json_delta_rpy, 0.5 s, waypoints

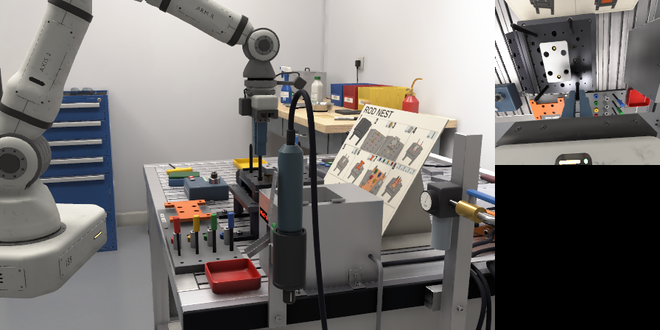R 550 127 989, 0 0 -100, 34 -94 0, 7. Camera 627 -976 1190, -9 97 -21, 100 9 -1

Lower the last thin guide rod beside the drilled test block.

{"arm": {"position": {"x": -0.1, "y": 0.0, "z": -10.4}, "rotation": {"roll": 0.0, "pitch": -0.1, "yaw": 0.0}, "grip": 0.00}}
